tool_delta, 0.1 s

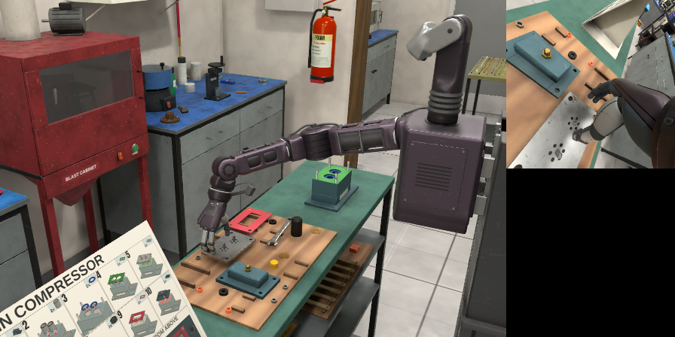R -92 712 1167, 13 97 19, -54 23 -81, 62, tips 13 2 104, 20 77 105, 5 77 105, -8 34 56, -18 33 50. Base. Camera 775, 0 39 92, 100 0 0

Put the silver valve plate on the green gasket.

R499502507t500500500i500500500m500500500r500500500l500500500 B500500500
